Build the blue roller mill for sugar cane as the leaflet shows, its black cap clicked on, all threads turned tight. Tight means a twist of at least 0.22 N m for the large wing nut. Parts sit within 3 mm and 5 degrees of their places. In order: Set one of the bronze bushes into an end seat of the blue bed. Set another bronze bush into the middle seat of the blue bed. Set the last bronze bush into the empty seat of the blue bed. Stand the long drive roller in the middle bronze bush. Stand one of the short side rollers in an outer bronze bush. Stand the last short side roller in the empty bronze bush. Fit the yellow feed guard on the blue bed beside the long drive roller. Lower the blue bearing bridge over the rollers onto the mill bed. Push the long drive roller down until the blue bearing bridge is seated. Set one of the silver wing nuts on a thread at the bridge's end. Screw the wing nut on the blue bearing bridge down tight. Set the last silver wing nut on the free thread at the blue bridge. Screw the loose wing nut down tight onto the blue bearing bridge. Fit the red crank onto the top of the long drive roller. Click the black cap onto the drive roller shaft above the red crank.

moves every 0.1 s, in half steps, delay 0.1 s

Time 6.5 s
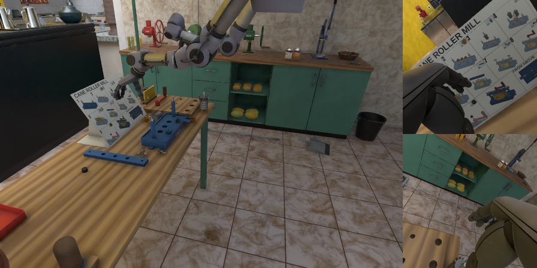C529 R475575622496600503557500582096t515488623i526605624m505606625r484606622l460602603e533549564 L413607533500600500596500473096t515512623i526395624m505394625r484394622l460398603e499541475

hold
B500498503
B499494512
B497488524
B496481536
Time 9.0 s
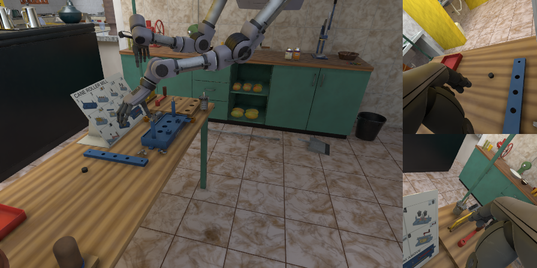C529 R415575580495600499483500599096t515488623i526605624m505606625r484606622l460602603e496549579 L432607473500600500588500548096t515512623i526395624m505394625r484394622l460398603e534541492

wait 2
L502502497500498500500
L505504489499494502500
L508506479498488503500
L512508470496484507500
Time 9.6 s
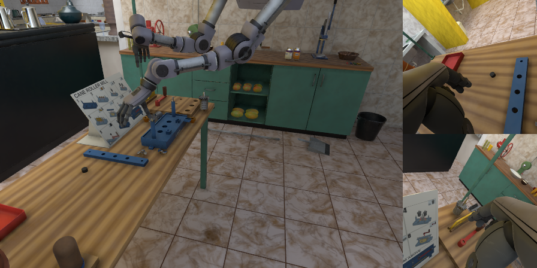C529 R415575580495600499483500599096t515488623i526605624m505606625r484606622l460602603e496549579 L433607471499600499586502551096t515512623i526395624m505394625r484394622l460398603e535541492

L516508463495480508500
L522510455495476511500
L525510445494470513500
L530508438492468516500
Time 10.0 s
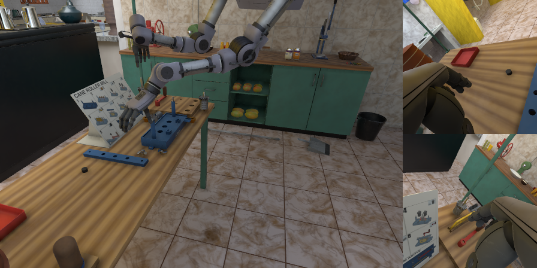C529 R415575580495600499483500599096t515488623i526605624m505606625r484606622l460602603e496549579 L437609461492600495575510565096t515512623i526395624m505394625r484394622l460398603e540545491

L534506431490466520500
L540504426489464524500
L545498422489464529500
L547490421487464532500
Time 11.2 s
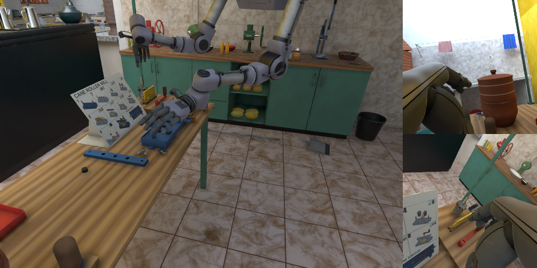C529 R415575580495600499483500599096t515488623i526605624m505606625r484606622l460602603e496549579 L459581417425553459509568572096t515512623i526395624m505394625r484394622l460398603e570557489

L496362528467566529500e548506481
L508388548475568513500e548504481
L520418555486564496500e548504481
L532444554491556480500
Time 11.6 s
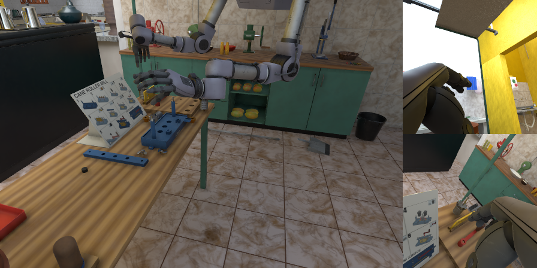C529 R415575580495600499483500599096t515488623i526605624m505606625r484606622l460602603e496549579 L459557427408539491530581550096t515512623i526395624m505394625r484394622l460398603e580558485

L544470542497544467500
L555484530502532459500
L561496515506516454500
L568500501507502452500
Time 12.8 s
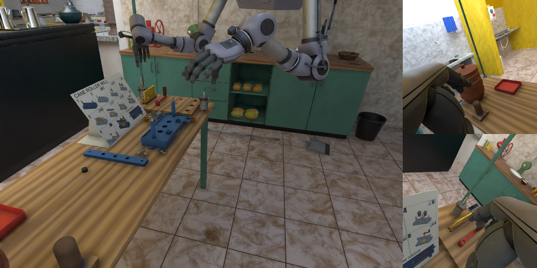C529 R415575580495600499483500599096t515488623i526605624m505606625r484606622l460602603e496549579 L502551424456590499564532570096t515512623i526395624m505394625r484394622l460398603e602555476

L534484484502478494500
L525488490502484497500
L515494495499492497500
hold
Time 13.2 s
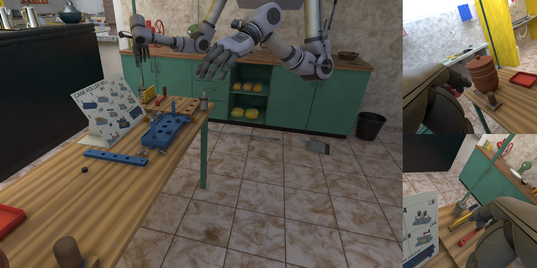C529 R415575580495600499483500599096t515488623i526605624m505606625r484606622l460602603e496549579 L508548422460591494556530577096t515512623i526395624m505394625r484394622l460398603e604554475

L500500500500500500500
hold
hold
hold
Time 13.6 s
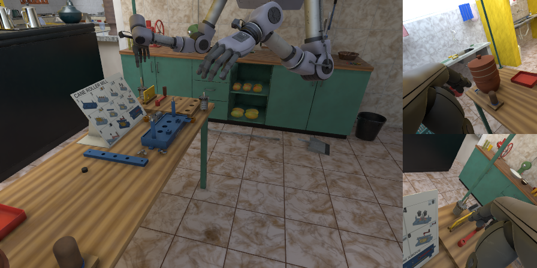C529 R415575580495600499483500599096t515488623i526605624m505606625r484606622l460602603e496549579 L508548422460591494556530577096t515512623i526395624m505394625r484394622l460398603e604554474

Rm500493500r500499500
Rm500467494r502480500l502492504
Rm500444473r504448487l508464505
Ri500499500m500448456r505437457l512440485
Rm500470460r503456447l511445458
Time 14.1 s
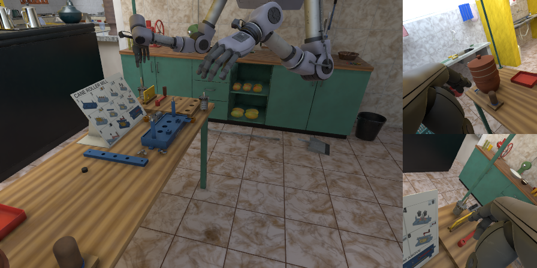C529 R415575580495600499483500599076t515488623i526605625m505553601r488556609l468566608e496549579 L508548421460591494556530577096t515512623i526395624m505394625r484394622l460398603e604554474

Rm500491477r501483461l505471454
Rm500497491r500499482l501494472
Rm500500494r500501494l500501489
R498504499t500501500i499494501m500500496
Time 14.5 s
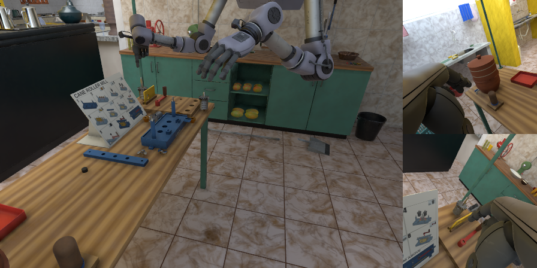C529 R415575580495600499483500599071t515488623i526604624m505543577r489540567l473537563e496549579 L508548421460591494556530577096t515512623i526395624m505394625r484394622l460398603e604554474

R492526490t500505501i499491501l500501497
R486550481t500508501i499488501
R486558477t500510501i499489500
R487548480t500511500i499489500
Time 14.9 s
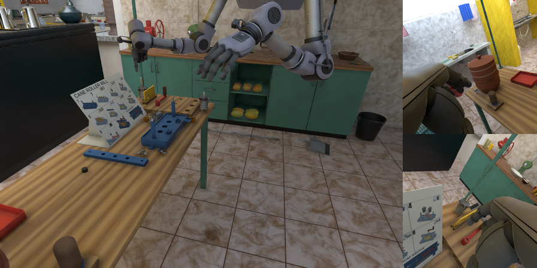C529 R412583577495600499484500599057t515496624i525592626m505543575r489540566l473538560e496548577 L508548421460591494556530577096t515512623i526395624m505394625r484394622l460398603e604554474

R491530487t500511500i499489500
Rt500511500i500495500
Rt500506500i500496500
Rt500505500
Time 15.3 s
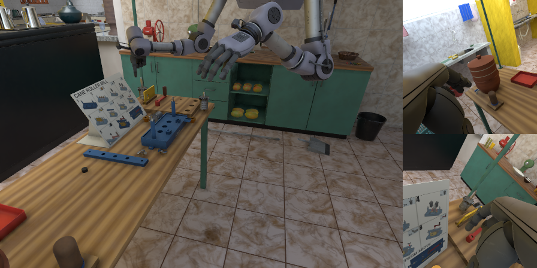C529 R411587576495600499484500599040t515508624i524583626m505543574r489540566l473538560e495548576 L508548422460591494556530577096t515512623i526395624m505394625r484394622l460398603e604554474

Rt500502500i500497500
R499502502t500499500i500499500 L500502500
R500512500t500502500e500512500 L500512500e494514501
R500526500t500506500i500494500m500500499r500500499l500500499e500528500 L500526500e494528501
R500538500t499500500i500501500m500500499l500499500e500540500 L500540500e496542500
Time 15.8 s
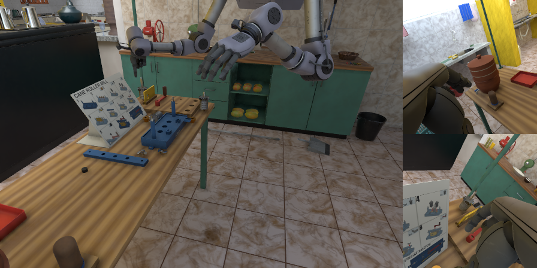C529 R411589576495600499483500599037t515510624i524580626m505543574r489540566l473538560e495550576 L508550422460591494556530577096t515512623i526395624m505394625r484394622l460398603e604557475

R500548500t499500500i500500499m500500499l500499500e500546500 L500550500e501546503
R500554500t500499500i500503500m500500501l500500501e502546501 L500554500e501546506
R500554500m500500501r500500501e502546501 L500554500e501546506
R500546500e500544500 L500546500e499544502
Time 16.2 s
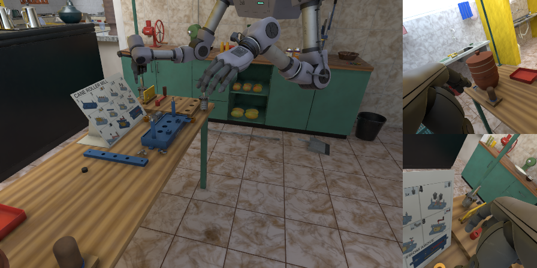C529 R411599576495600499483500599036t515511624i524580625m505543574r489540566l473537560e496560576 L508560422460591494556530577096t515512623i526395624m505394625r484394622l460398603e604567476

R500544500e500544500 L500544500e498544499
R500542500e500544500 L500540500e498542499
R500544500e500544500 L500544500e498544499
R500544500e500544500 L500544500e498544499
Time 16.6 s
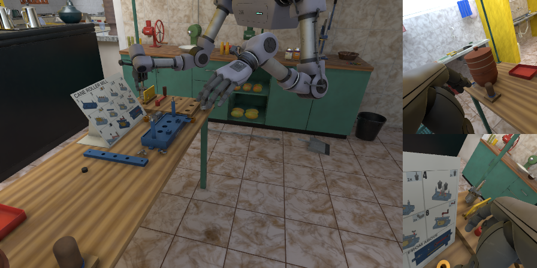C529 R411608576495600499483500599036t515512624i524581626m505543575r489540566l473537560e496569576 L508570422460591494556530577096t515512623i526395624m505394625r484394622l460398603e604576476

R500544500e500546500 L500546500e500544500
R500544500e500544500 L500544500e498544499
R500542500e500544500 L501542498e497544498
R500532500e500544500 L500532500e495544492
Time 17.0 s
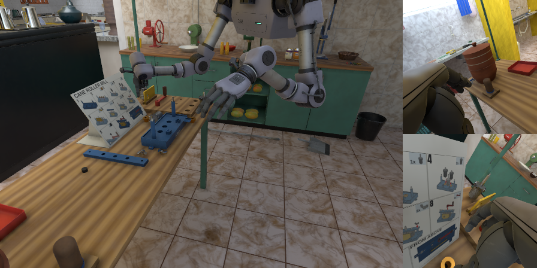C529 R411618576495600499483500599036t515512624i524581626m505543575r489540566l473537560e496579576 L508579422460591494556530577096t515512623i526395624m505394625r484394622l460398603e604585476

R500516500e500530500 L500516500e495530492
L500504500
hold
hold
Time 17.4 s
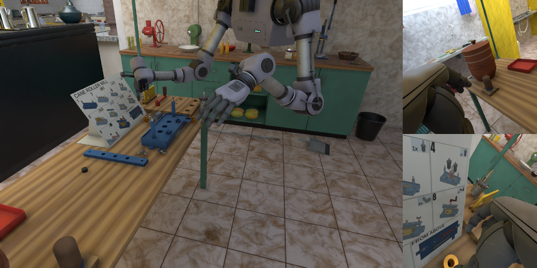C529 R411621576495600499483500599036t515512624i524581626m505543575r489540566l473537560e495582576 L508582421460591494556530577096t515512623i526395624m505394625r484394622l460398603e604589474

hold
hold
R509496501503488499500
R516492501503476499500
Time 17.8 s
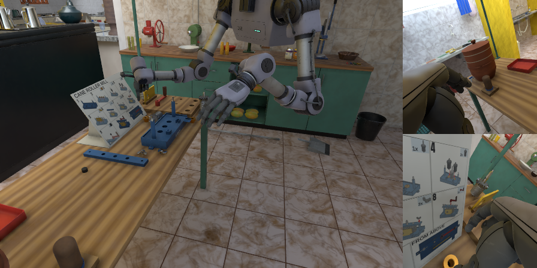C529 R412620576495600500481499598036t515512624i524581626m505543575r489540566l473537560e496583576 L508582421460591494556530577096t515512623i526395624m505394625r484394622l460398603e604589474

R523488501506468499500
R526486500506464499500
R526486500506462499500
R526486500506462499500
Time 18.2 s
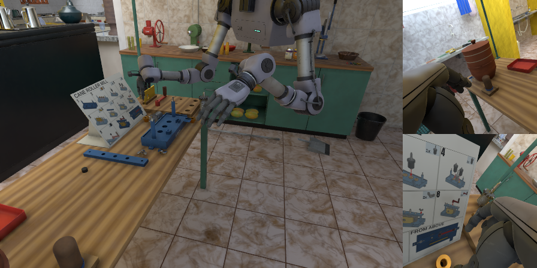C529 R417618576496600502457496590036t515512624i524581626m505543575r489540566l473537560e505587579 L508582421460591494556530577096t515512623i526395624m505394625r484394622l460398603e604589474

R525484502506460499500
R525486502506462499500
R526486500506462499500
R526486500507462497500
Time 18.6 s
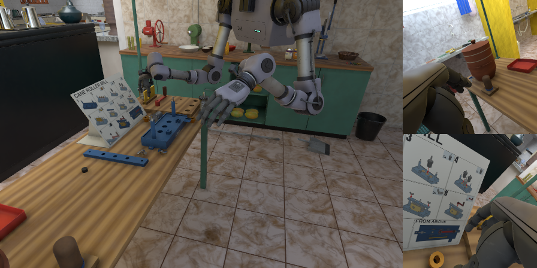C529 R422614576496600505433493574036t515512624i524581626m505543575r489540566l473537560e515590582 L508582422460591494556530577096t515512623i526395624m505394625r484394622l460398603e604589474

R526484500506462499500
R525486502506462499500
R528484501506460499500
R528484501506462499500
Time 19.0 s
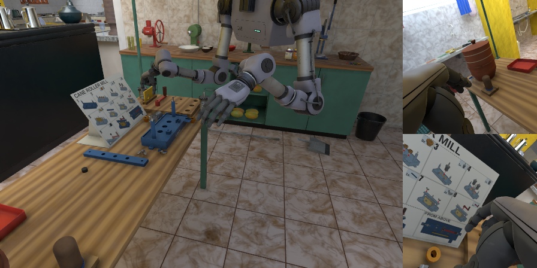C529 R428611577495600509415491552036t515512624i524581626m505543575r489540566l473537560e524592585 L508582422460591494556530577096t515512623i526395624m505394625r484394622l460398603e604589474

R526484500506462499500
R525486502506462499500
R527486503506460499500
R527484503506462499500
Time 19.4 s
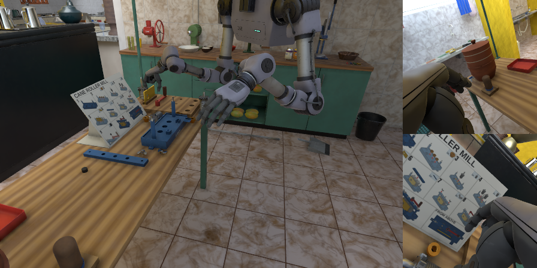C529 R433608577493599511404490526036t515512624i524581626m505543575r489540566l473537560e531593590 L508582421460591494556530577096t515512623i526395624m505394625r484394622l460398603e604589474

R526484500506462499500
R526484500506462499500
R528486501507462497500
R528486501507462497500
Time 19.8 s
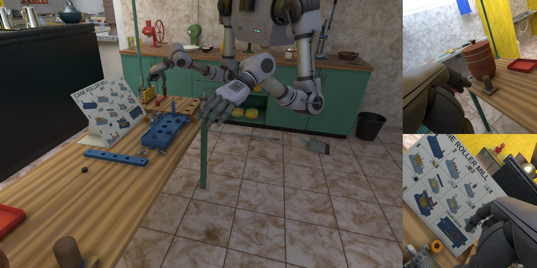C529 R439604577491599514400491499036t515512624i524581626m505543575r489540566l473537560e536593596 L508582422460591494556530577096t515512623i526395624m505394625r484394622l460398603e604589474

R525484502506462499500
R525486502506460499500
R527488503506462499500
R528492501504462498500
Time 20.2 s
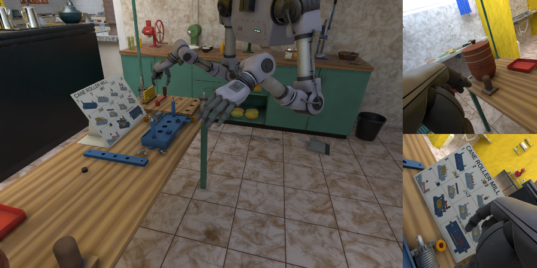C529 R444601577487598515405492470036t515512624i524581626m505543575r489540566l473537560e539592606 L508582422460591494556530577096t515512623i526395624m505394625r484394622l460398603e604589474

R528498501503462499500
R527504503502460501500
R527510503501462503500
R527514503501462503500
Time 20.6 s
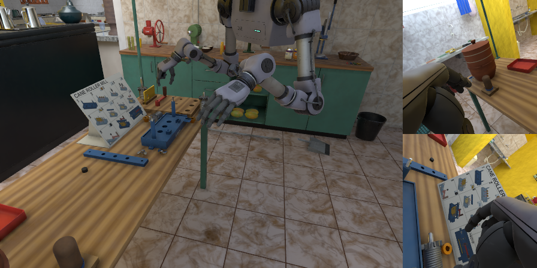C529 R449602578483598513417493445036t515512624i524581626m505543575r489540566l473537560e542587622 L508582422460591494556530577096t515512623i526395624m505394625r484394622l460398603e604589474

R529520502502460504500
R528524504500462504500
R528530501498462506500
R527532503498462506500
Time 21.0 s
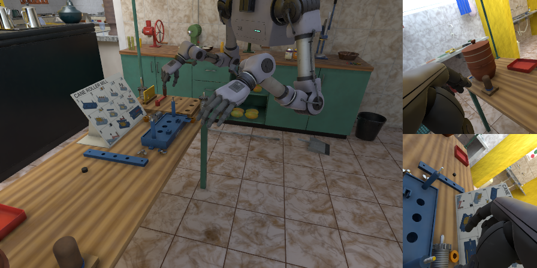C529 R455606578476597508436491424036t515512624i524581626m505543575r489540566l473537560e545577641 L508582422460591495556530577096t515512623i526395624m505394625r484394622l460398603e604589474

R527532503498462506500
R526532504497462505500
R526532504498462506500
R527532503498462506500
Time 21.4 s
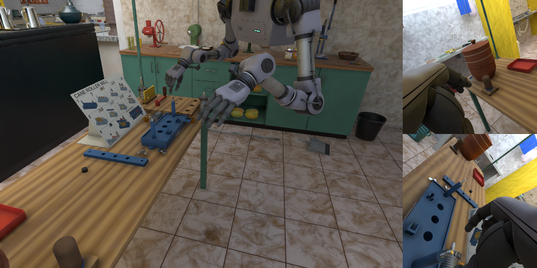C529 R460613578471596500459488410036t515512624i524581626m505543575r489540566l473537560e543565654 L508582422460591494556530577096t515512623i526395624m505394625r484394622l460398603e604589474

R528532501498460506500
R526532504500462504500
R526532504500460504500
R527532503498460506500
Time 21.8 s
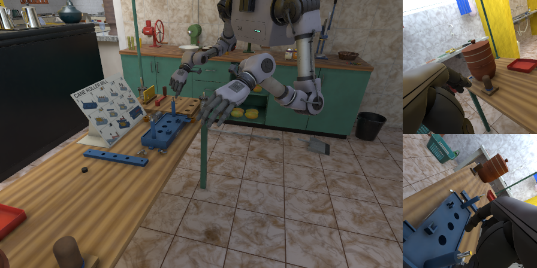C529 R466620579468594491487486402036t515512624i524581626m505543575r489540566l473537560e539557662 L508582422460591494556530577096t515512623i526395624m505394625r484394622l460398603e604589474

R527532503498462506500
R526532504500462504500
R526532504500460504500
R526530504498460506500
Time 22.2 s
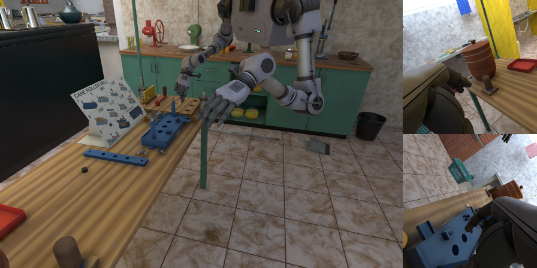C529 R471626579467593481515486402036t515512624i524581626m505543575r489540566l473537560e534553665 L508582422460591494556530577096t515512623i526395624m505394625r484394622l460398603e604589474

R527532503498460506500
R527532503500460504500
R525532502500460504500
R524532503500462504500
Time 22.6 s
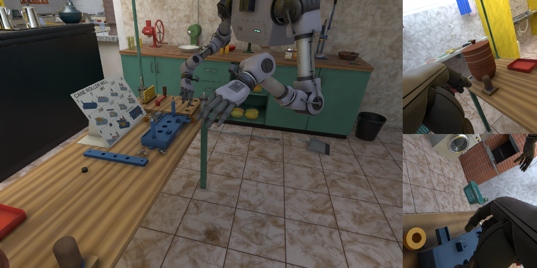C529 R478634579470591471545486412036t515512624i524581626m505543575r489540566l473537560e531555663 L508582422460591494556530577096t515512623i526395624m505394625r484394622l460398603e604589474

R524532503498462506500
R525530502498462506500
R525530502500462504500
R522528502500464504500
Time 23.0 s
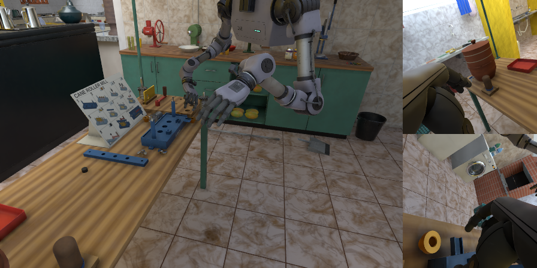C529 R482639579475590463565488425036t515512624i524581626m505543575r489540566l473537560e533562658 L508582422460591494556530577096t515512623i526395624m505394625r484394622l460398603e604589474

R518524502500470504500
R512518503501480503500
R506510502502490501500
hold
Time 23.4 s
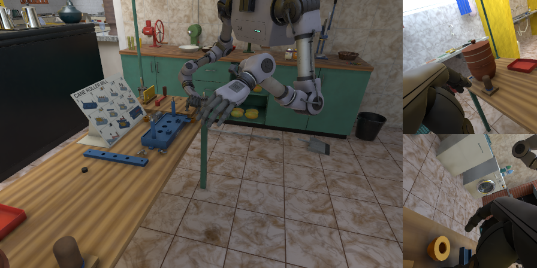C529 R485643580479589459577489437036t515512624i524581626m505543575r489540566l473537560e534567654 L508582421460591494556530577096t515512623i526395624m505394625r484394622l460398603e604589474

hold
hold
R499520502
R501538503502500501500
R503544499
